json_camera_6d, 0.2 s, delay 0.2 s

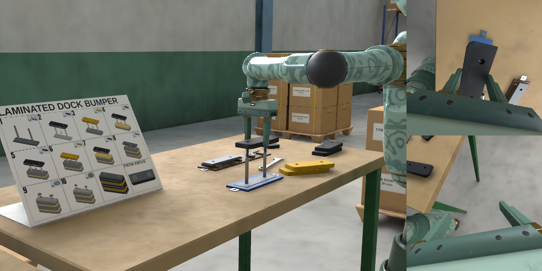R 824 -119 2149, -57 80 22, 14 -17 98, 110. L 158 12 1464, 0 98 18, -76 -12 64, 54. Base. Camera 403, 0 -98 -17
{"right": {"position": [0.824, -0.119, 2.149], "rotation": [-0.813, -0.582, 0.012, 0.135, -0.169, 0.976], "gripper": 0.110}, "left": {"position": [0.158, 0.012, 1.464], "rotation": [-0.648, 0.132, -0.750, -0.762, -0.117, 0.637], "gripper": 0.054}, "base": [0.000, 0.000, 0.000]}

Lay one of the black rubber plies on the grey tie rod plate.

{"right": {"position": [0.824, -0.119, 2.149], "rotation": [-0.813, -0.582, 0.012, 0.135, -0.169, 0.976], "gripper": 0.110}, "left": {"position": [0.158, 0.017, 1.469], "rotation": [-0.648, 0.126, -0.751, -0.762, -0.122, 0.636], "gripper": 0.048}, "base": [0.000, 0.000, 0.000]}
